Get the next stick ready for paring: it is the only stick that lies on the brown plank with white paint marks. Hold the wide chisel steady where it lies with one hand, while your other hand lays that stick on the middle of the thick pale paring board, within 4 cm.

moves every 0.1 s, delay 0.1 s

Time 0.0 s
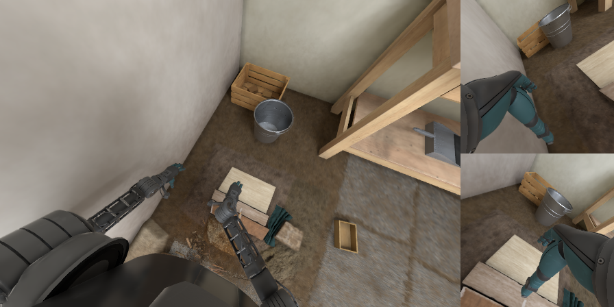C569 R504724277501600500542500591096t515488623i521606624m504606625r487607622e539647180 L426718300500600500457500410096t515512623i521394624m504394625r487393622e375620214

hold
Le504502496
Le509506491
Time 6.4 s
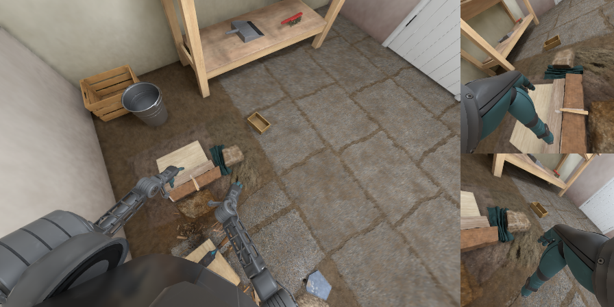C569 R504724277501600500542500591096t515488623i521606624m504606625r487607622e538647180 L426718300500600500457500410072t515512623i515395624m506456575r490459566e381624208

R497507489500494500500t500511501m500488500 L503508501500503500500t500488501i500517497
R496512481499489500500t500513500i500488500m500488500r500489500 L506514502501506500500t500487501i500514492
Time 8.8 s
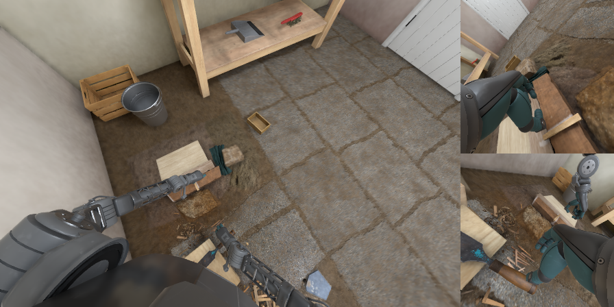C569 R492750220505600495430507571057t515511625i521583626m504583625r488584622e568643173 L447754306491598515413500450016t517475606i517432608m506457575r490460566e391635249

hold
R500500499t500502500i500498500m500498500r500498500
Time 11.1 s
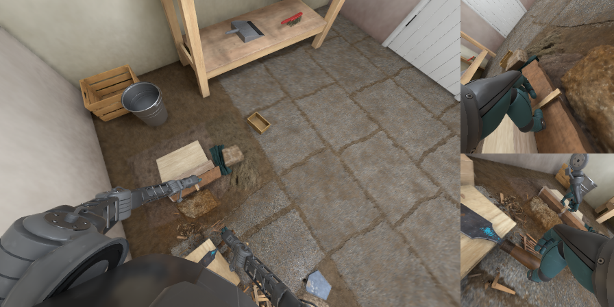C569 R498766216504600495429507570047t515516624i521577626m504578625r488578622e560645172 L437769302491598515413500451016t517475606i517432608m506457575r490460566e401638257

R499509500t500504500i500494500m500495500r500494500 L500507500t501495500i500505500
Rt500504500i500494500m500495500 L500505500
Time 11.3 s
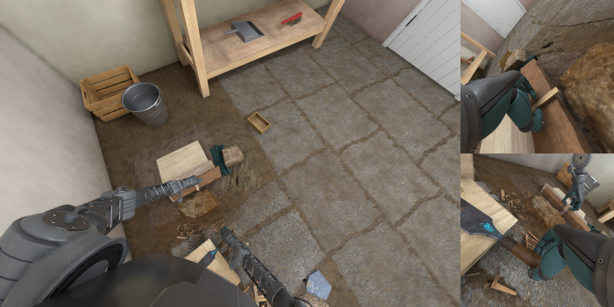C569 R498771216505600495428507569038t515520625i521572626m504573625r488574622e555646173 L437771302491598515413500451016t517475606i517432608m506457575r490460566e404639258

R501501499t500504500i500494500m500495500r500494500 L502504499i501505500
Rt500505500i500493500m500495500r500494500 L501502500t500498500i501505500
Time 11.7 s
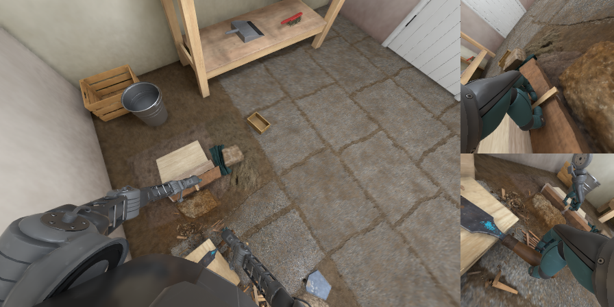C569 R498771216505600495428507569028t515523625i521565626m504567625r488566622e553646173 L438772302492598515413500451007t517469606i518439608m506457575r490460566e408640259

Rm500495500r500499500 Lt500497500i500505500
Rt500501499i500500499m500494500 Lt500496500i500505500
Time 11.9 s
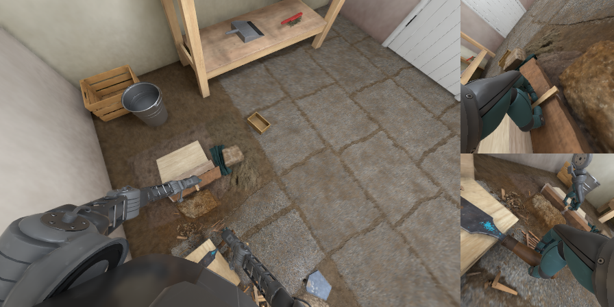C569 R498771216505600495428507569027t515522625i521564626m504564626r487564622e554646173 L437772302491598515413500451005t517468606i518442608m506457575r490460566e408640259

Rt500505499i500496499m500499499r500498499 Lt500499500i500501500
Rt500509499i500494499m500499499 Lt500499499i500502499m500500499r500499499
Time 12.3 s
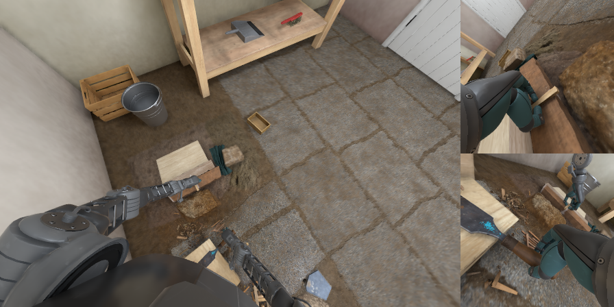C569 R498771216505600495428507569026t515523625i521563626m504563626r487564622e554646173 L437772302491598515413500451003t517467606i518443608m506457574r490460566e408640259

Rm500497499r500498499 Lm500500497r500500497
L500497499t500495498i501507497m500500497r500500497
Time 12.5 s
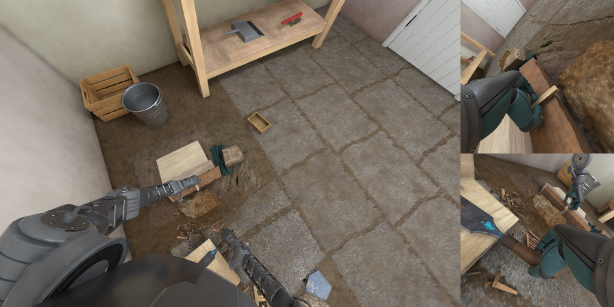C569 R498771216505600495428507569024t515524625i522563626m504563625r487564622e554646173 L437772302491598515413500451002t518466606i519443608m507456572r490460563e408640259

L500492500m500500497r500500497
L499485500m500500497r500500497
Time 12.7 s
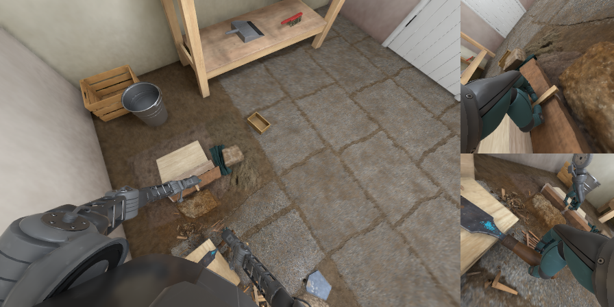C569 R498771216505600495428507569024t515524625i522563626m504563625r487564622e553646173 L438772302491598515413500451002t518466606i518443608m507456571r490460562e407640258

L499478500m500500497r500499497
L498472501
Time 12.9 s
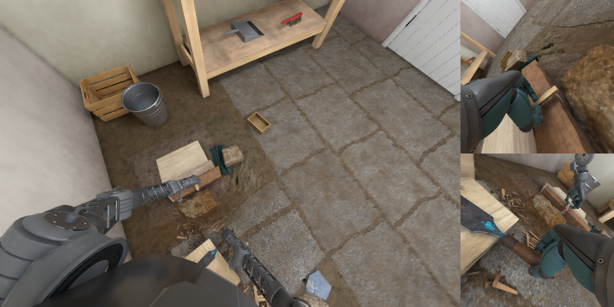C569 R498771216505600495428507569024t515524625i522563626m504563625r487564622e553646173 L438768302491598515413500451002t518466606i518443608m507456568r490460560e401639257

L499471502m500500497r500499498
L500481501
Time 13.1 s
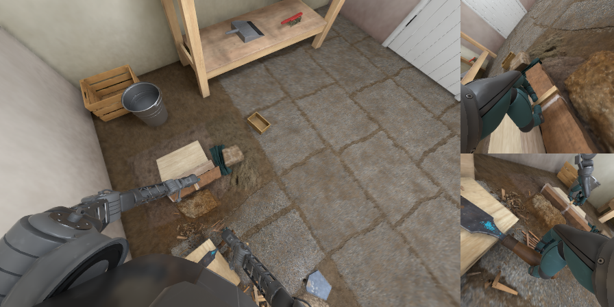C569 R498771216505600495428507569024t515524625i522563626m504563625r487564622e554646173 L437763302491598515413500451002t518466606i518443608m507456567r490459558e394636255

Lm500500497r500499498
L501500500
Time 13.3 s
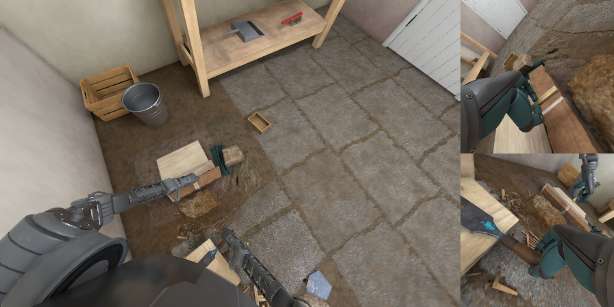C569 R498771216505600495428507569024t515524625i522563626m504563625r487564622e554646173 L437759302491598515413500451002t518466606i518443608m507456565r490459557e389633252

hold
Lm500499499r500499499
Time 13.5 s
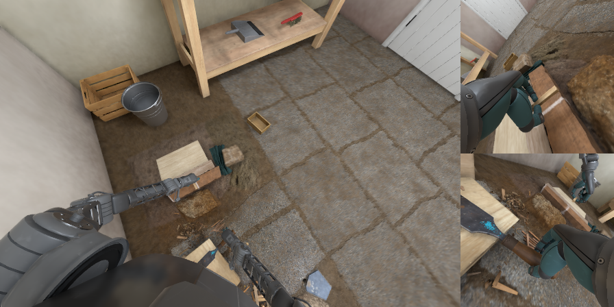C569 R498771216505600495428507569024t515524625i522563626m504563625r487564622e553646173 L437759302491598515413500451002t518466606i518443608m507456564r490458556e389633252

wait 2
R500499501 L500500499
hold
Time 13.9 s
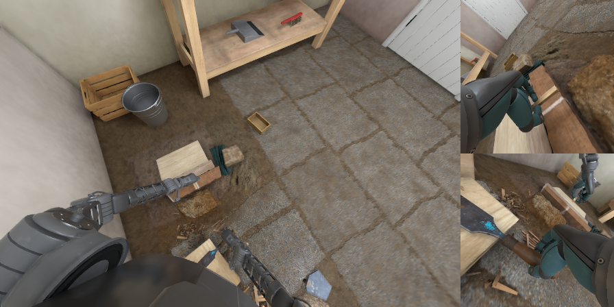C569 R498771216505600495428507569024t515524625i522563626m504563625r487564621e554646173 L437759302491598515413500451002t518466606i518443608m507455563r490457555e389633252

R500500501
hold
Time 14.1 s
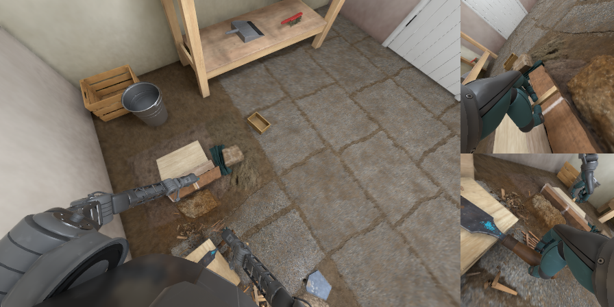C569 R498771216505600495428507569024t515524625i522563626m504563625r487564621e554646173 L437759302491598515413500451002t518466606i518443608m507455563r490457555e389633252

hold
L503496489500503500500
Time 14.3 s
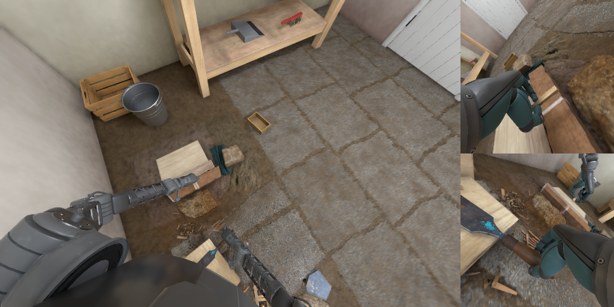C569 R498771216505600495428507569024t515524625i522563626m504563625r487564621e553646173 L437759302491598515413500451002t518466606i518443608m507455563r490457555e389633252

L507492476500507500500
L510490462500511500500
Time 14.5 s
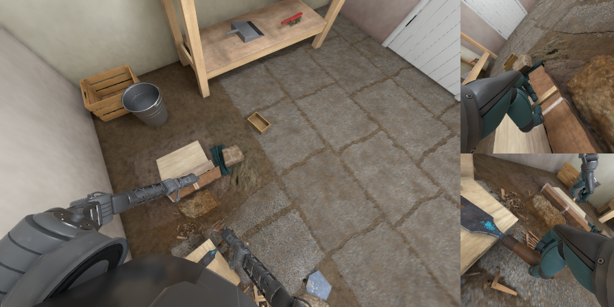C569 R498771216505600495428507569024t515524625i522563626m504563625r487564621e553646173 L438758301492598515412500453002t518466606i518443608m507455563r490457555e388633251

L513489453500514500500
L515489449500515500500
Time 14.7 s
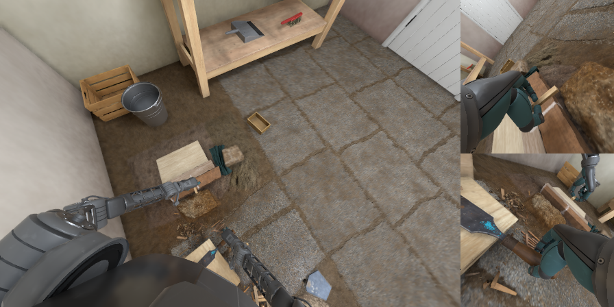C569 R498771216505600495428507569024t515524625i522563626m504563625r487564621e553646173 L440756293493598516409500460002t518466606i518443608m507455563r490457555e385632248

L516490448500515500500
L517492448500515500500
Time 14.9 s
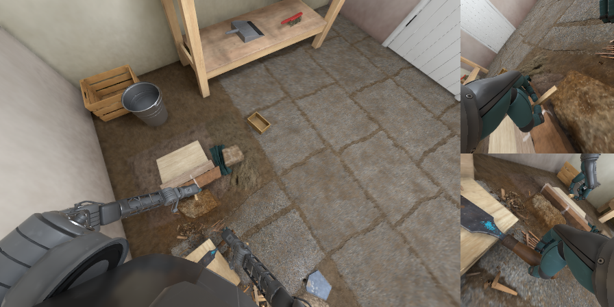C569 R498771216505600495428507569024t515524625i522563626m504563625r487564621e553646174 L443754283494598517405500470002t518466606i518443608m507455563r490457555e382630243

L517493448500515499500
L517494448500515499500
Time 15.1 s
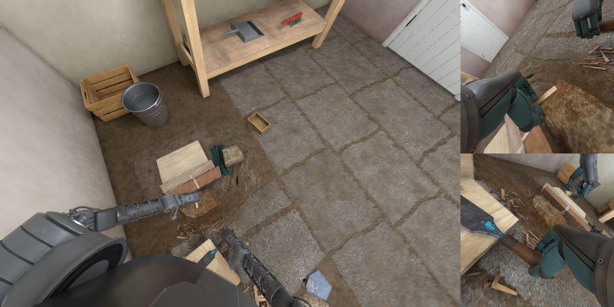C569 R498771216505600495428507569024t515524625i522563626m504563625r487564621e553646173 L447752272496598517402499481002t518466606i518443608m507455563r490457555e381629239

L517495449500515500500
L517496448500515500500
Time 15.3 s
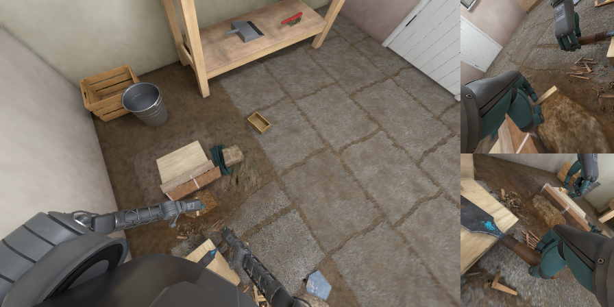C569 R498771216505600495428507569024t515524625i522563626m504563625r487564621e553646173 L450751261499598518400500492002t518466606i518443608m507455563r490457555e380629236

L517497448500515500500
L516499448500515500500
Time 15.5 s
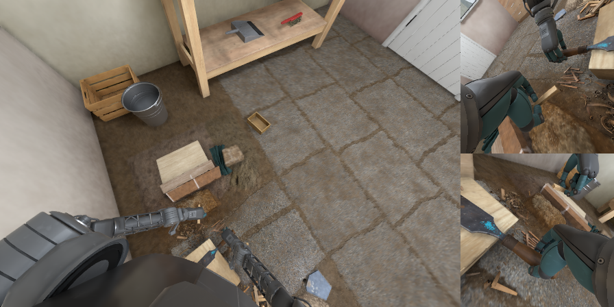C569 R498771216505600495428507569024t515524625i522563626m504563625r487564621e553646173 L454750250500598518400500503002t518466606i518443608m507455563r490457555e380629233

L517500448499515500500
L517501448499515500500
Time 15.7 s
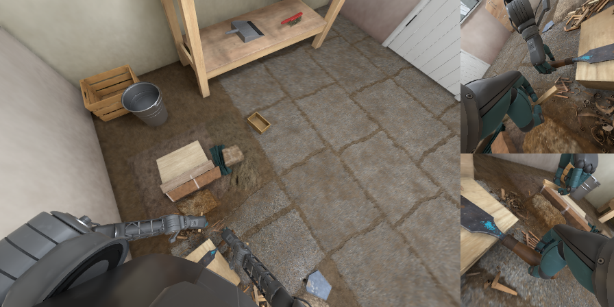C569 R498771216505600495428507569024t515524625i522563626m504563625r487564621e553646173 L458750239502598518401500513002t518466606i518443608m507455563r490457555e381629230

L517502449500515500500
L517503448500515500500
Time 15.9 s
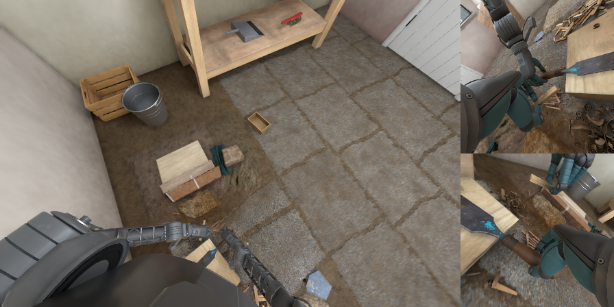C569 R498771216505600495428507569024t515524625i522563626m504563625r487564621e553646173 L460750230504598517402500522002t518466606i518443608m507455563r490457555e383631229

L517504447500515499500
L517506448500515499500
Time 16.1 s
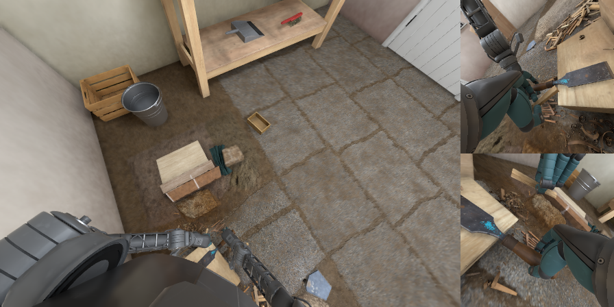C569 R498771216505600495428507569024t515524625i522563626m504563625r487564621e553646173 L464751219505598517405500532002t518466606i518443608m507455563r490457555e386632226

L516509449499516500500
L517511450499516500500i502508495
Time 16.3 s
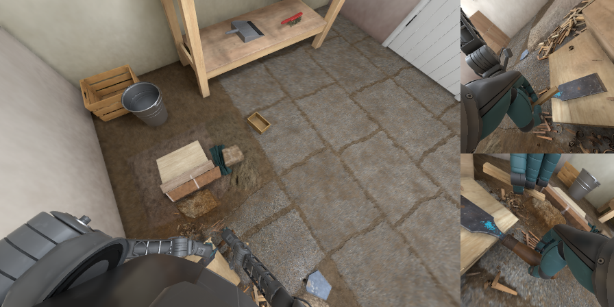C569 R498771216505600495428507569024t515524625i522563626m504563625r487564621e553646173 L468752206508598516411500545002t518466606i518443608m507455563r490457555e389634224

L517513452500515500500
Rt500514497i499491497m500496498 L515515455500514500500
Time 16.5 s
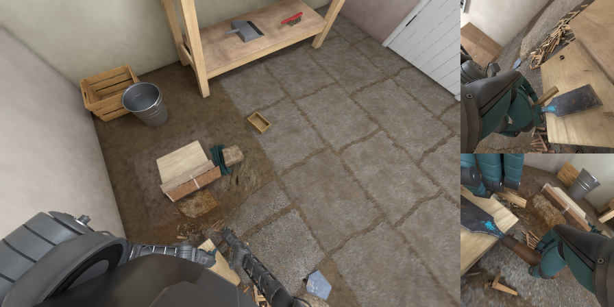C569 R498771216505600495428507569024t515524625i522563626m504563625r487564621e553646173 L471755195510598515417500555002t518466606i518443608m507455563r490457555e395637223

L513516459499512500500
L510515469499510500500
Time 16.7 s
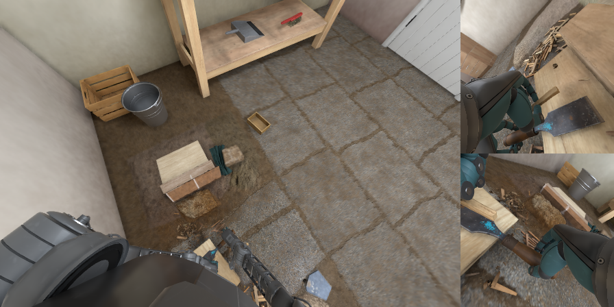C569 R498771216505600495428507569024t515524625i522563626m504563625r487564621e553646173 L475758185511598514423500564002t518466606i519443608m507455563r490457555e402640220

L507513478500507500500
L503508489500504500500
